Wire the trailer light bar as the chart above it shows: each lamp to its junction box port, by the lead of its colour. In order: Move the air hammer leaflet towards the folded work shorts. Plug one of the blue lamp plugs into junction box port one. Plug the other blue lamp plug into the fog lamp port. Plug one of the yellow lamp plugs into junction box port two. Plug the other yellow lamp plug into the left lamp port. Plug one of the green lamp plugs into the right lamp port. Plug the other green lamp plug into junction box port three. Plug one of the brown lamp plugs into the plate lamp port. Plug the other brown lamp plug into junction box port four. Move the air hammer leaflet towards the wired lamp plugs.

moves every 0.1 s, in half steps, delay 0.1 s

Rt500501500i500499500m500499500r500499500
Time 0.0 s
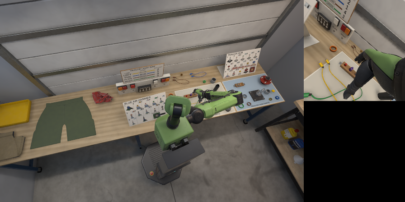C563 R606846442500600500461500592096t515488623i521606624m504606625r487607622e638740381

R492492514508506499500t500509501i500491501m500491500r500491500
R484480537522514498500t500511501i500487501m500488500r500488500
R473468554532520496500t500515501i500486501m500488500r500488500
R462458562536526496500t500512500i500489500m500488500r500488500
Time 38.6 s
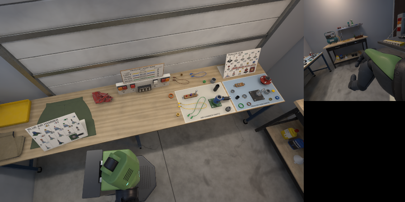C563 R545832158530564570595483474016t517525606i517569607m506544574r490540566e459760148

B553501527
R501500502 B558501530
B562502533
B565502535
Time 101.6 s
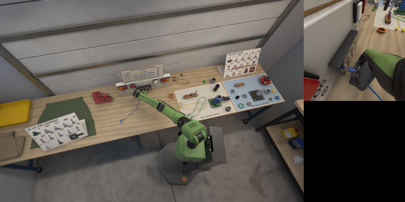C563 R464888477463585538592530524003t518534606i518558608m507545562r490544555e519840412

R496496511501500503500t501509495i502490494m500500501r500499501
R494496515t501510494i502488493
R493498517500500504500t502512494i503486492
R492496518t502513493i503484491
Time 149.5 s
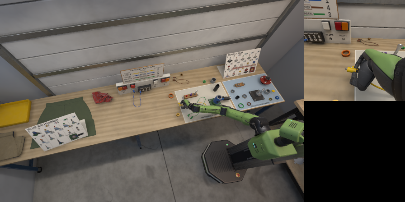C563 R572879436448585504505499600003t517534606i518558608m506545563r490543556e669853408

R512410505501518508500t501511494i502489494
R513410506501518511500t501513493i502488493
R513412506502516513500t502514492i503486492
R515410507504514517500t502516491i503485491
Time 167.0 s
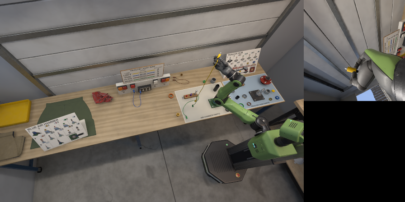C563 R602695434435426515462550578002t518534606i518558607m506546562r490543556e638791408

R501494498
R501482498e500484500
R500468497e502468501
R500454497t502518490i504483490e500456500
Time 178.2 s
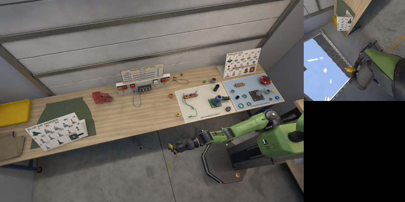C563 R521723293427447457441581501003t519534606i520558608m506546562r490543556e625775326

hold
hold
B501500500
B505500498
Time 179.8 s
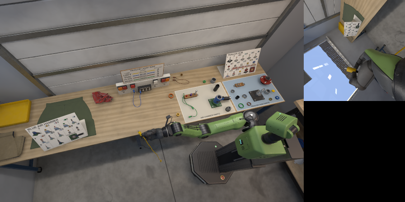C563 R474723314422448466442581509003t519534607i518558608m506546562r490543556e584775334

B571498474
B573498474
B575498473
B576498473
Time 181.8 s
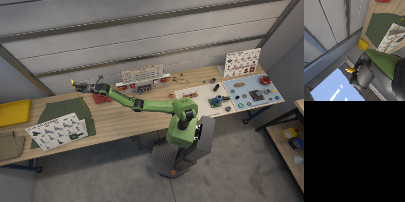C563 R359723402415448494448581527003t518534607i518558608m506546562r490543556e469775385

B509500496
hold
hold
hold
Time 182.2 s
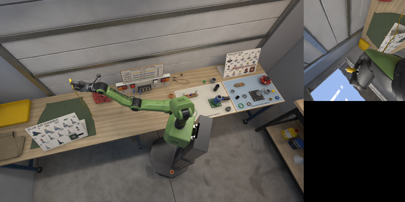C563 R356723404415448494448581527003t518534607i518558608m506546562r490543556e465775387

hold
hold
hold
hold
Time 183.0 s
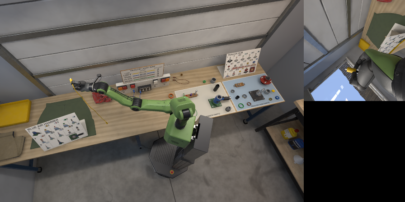C563 R357723404415448494448581528003t518534607i518558608m506546562r490543556e465775387

hold
hold
hold
hold
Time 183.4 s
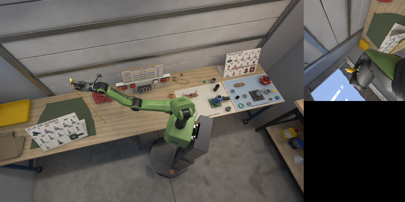C563 R357723404415448494448581528003t518534607i518558608m506546562r490543556e465775387

hold
hold
hold
hold
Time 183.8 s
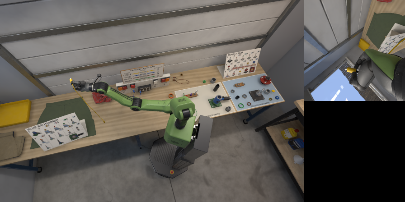C563 R357723404415448494448581528003t518534607i518558608m506546562r490543556e465775387

hold
hold
hold
hold
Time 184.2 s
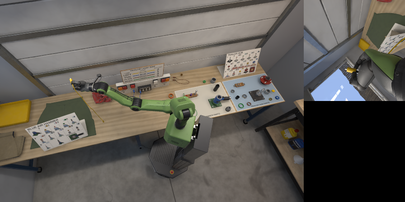C563 R357723404415448494448581528003t518534607i518558608m506546562r490543556e465775387

hold
Rt500509495i502491494
hold
hold
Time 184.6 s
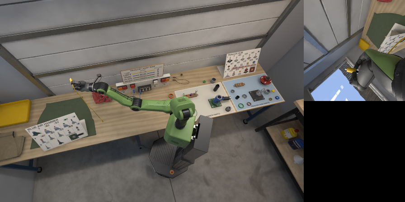C563 R357723404415448494448581528003t517534607i518557608m506546562r490543556e465775387

hold
hold
hold
hold
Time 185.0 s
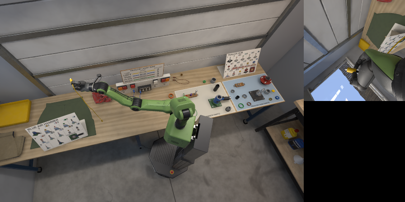C563 R357723404415448494448581528003t517534606i518557608m506546562r490543556e465775387

hold
hold
hold
R502504500
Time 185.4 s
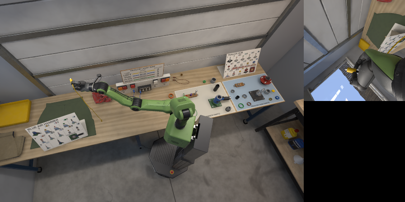C563 R357723404415448494448581528003t517534606i518557608m506546562r490543556e465775387

R506522501498500493500
R510546502496500484500
R515558506496500483500
R521560507496500484500
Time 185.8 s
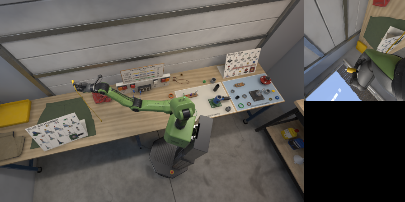C563 R358730405412453495454585526003t517534606i518557608m506546562r490543556e465777387

R527554507495500488500
R533546508496502493500t501510495i502490495
R539534510497502495500t501509496i502491496
R545522511497502495500t501511494i502490494
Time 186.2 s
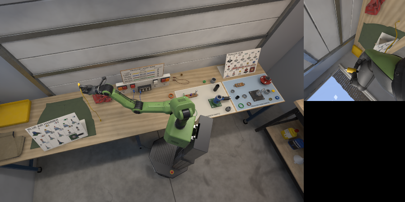C563 R364741407408460497461589524003t517534606i519557608m506546562r490543556e467787387

R550512513497502495500t502513494i502488493
R552510513499502496500t502515492i502486491
R555508512499504496500t502517491i503485490
R557508512500504494500t503518490i503483489
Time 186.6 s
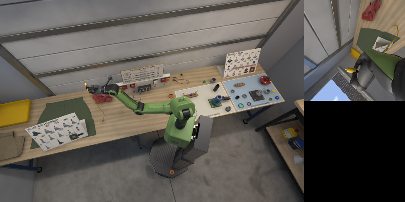C563 R375744409407463500464590523003t517534606i520557608m506546562r490543556e470795388

R556508514500504494500t503519489
R556510514500504494500
R556516514500504492500
R550520513500504490500
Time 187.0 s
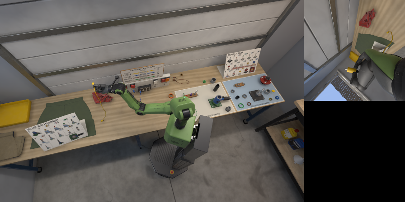C563 R387746412405468502469592524002t516534606i519557608m506546562r490543556e473801389

R531514508
hold
Rt504517490i503484490
Rt503513493i502488493
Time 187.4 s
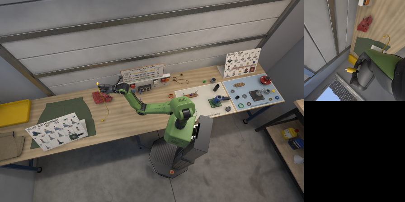C563 R393749413404471504473593524002t516534606i519557608m506546562r490543556e475804391

Rt502509496i501491496
hold
hold
Ri502491495
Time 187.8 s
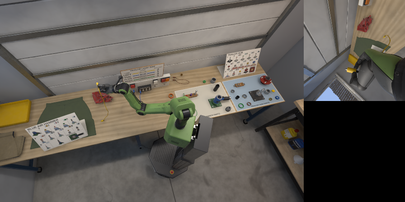C563 R392749413404471504473593524003t517534607i518558608m506546562r490543556e474804391

R500500500
hold
hold
R519518507498502493500
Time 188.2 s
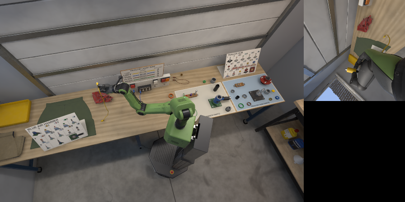C563 R392749414404471504473593524003t517534607i519558608m506546562r490543556e474804391

R540540512499504489500
R553560519501506488500
R555572526502508490500t502511494i501489494
R557580529502508492500t503513493i502488493
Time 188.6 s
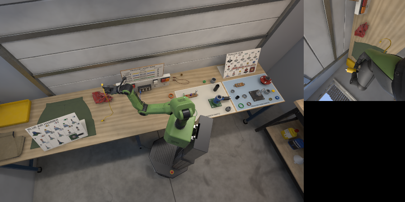C563 R401759417403478507480595525003t517534607i519558608m506546562r490543556e478809392

R555584526502508492500t503515492i503486492
R556588524504508491500t502511495i502490495
R555590520505508489500i502490494
R555590518503506486500t501509495i501491495
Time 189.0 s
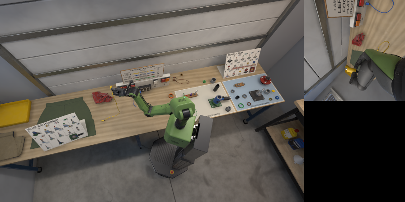C563 R413777422402483512487595529003t518534607i519557608m506546562r490543556e490824394

R555590518504506484500
R555592518504506483500
R555592518505506481500
R555590520505506479500
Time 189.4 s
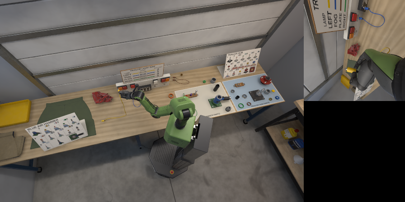C563 R424797426401494516499595532003t518534606i518557608m506546562r490543556e506835396

R555590520504504476500
R555590520504504474500
R557588520504504474500
R556588522504504474500
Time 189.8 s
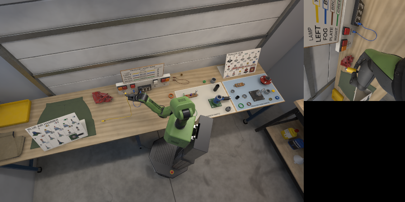C563 R436816430402511519517592535003t518534606i518557608m506546562r490543556e522842399

R556588524505504472500
R556588524503504472500
R553586526503504472500
R553584528503504470500
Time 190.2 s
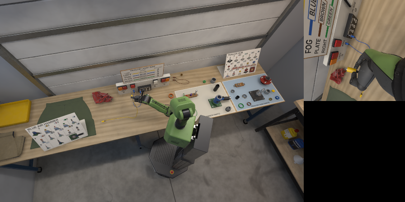C563 R448836435407529522535586536003t518534606i518557608m506546562r490543556e537845402

R552584532501504469500
R553584534501506469500
R550582537500506469500
R548580541500508469500
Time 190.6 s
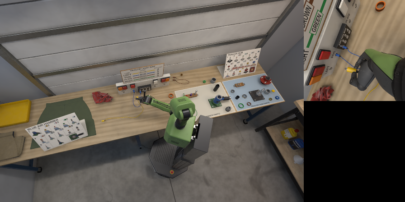C563 R460854442416548525554576536003t518534606i518557608m506546562r490543556e548845406

R545578544499510471500t501511495
R541576550497512470500
R536574554497514470500t501510496
R527568556496514474500t502510495
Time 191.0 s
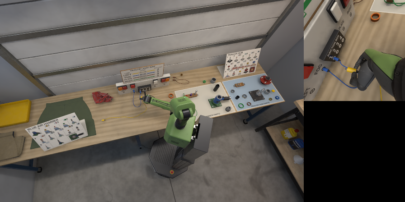C563 R469872452430565530572563531003t517534606i518557608m506546562r490543556e552843410

R521560557496516476500t502512494i502489494
R512548550495516480500t502514492i503487492
R508538543496514484500t502516491i503486491
R504528534497510489500t502518490i503484490
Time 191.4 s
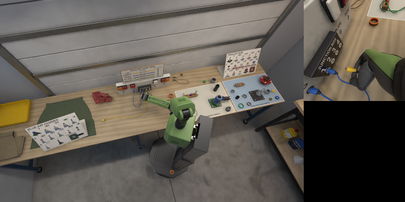C563 R473883462444575534583552521003t518534606i518557608m506546562r490543556e546841414

R502518525498508493500t502517491i503485491
R500510515499504496500t502512494i502489494
Rt501509496i501491495
hold
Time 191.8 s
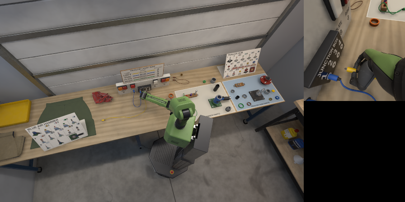C563 R474888468450579536587547515003t518534607i520557608m506546562r490543556e541840416

hold
hold
R500500516502502499500
R499500531
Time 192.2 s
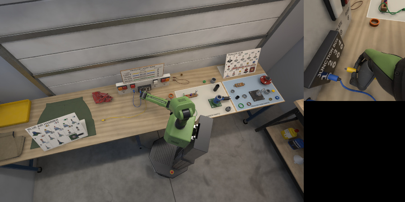C563 R474888468450579536587547515003t517534607i519557608m506546562r490543556e541840416

R496498532502502499500
R496498526500500498500
R497498522500500498500
R496498517500500498500
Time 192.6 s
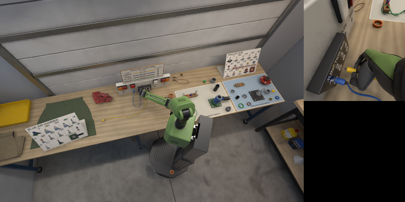C563 R473888474452579537588546515003t517534607i519557608m506546562r490543556e539838419

R497500514
R497500512
R498498510
R498498508
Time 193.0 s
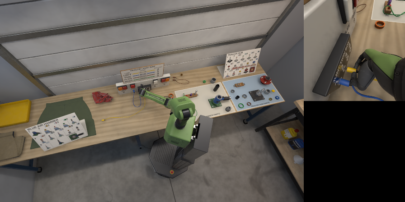C563 R472888477453580538588545515003t517534607i519557608m506546562r490543556e536837420

R496498509
R495496513500500500500t502512494i501490494
R494496515t503513493i502488493
R494496517t504515492i503486492
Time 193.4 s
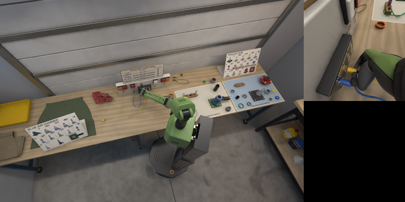C563 R472888479453580538588545515003t516534606i518558608m506546562r490543556e535836421

R491498518500500500500t504516491i503485491
R491496520t504518490i503483489
R491498520500498500500t505519490i504482489
R492498515
